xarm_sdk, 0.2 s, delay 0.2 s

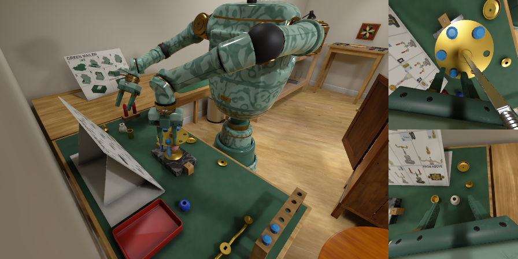R 504 -350 133, 57 15 -81, 25 -97 0, 68. L 514 28 141, 0 -1 -100, -71 70 0, 38. Base. Camera 830 487 546, -59 -60 -54, -73 69 3
right.set_servo_cartesian([503.7, -349.6, 133.5, 179.7, -36.2, 14.9])
right.set_gripper_position(529)
left.set_servo_cartesian([513.6, 27.7, 141.1, -179.8, -0.3, -134.8])
left.set_gripper_position(292)
base.move(0.0, 0.0, 0.0)

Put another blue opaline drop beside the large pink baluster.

right.set_servo_cartesian([503.5, -349.4, 133.6, 179.7, -36.2, 14.9])
left.set_servo_cartesian([512.9, 48.7, 173.7, -179.8, -0.2, -138.2])
base.move(0.0, -0.2, 0.0)
